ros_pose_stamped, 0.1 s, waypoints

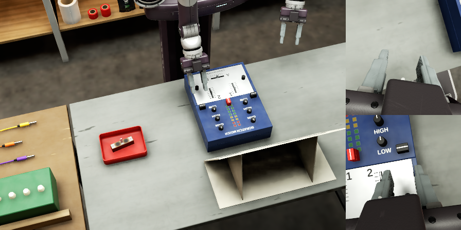R 435 -103 129, 54 1 -84, -1 -100 -1, 35. L 331 287 159, 52 -24 -82, -42 -91 0, 47. Base. Camera 1487 -417 1492, -57 11 -81, 25 97 -4
right_pose: {position: {x: 0.4347, y: -0.1026, z: 0.1293}, orientation: {x: -0.960, y: 0.004, z: -0.280, w: 0.004}}
right_gripper: {position: 0.0354}
left_pose: {position: {x: 0.3311, y: 0.2869, z: 0.1593}, orientation: {x: 0.931, y: -0.207, z: 0.293, w: 0.063}}
left_gripper: {position: 0.0467}
base: {forward: 0.0000, left: 0.0000, turn_left: 0.000}

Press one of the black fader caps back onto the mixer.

right_pose: {position: {x: 0.4677, y: -0.1059, z: 0.1294}, orientation: {x: -0.956, y: 0.004, z: -0.295, w: 0.002}}
left_pose: {position: {x: 0.3331, y: 0.2864, z: 0.1593}, orientation: {x: 0.931, y: -0.206, z: 0.293, w: 0.063}}
base: {forward: -0.0002, left: 0.0007, turn_left: 0.001}
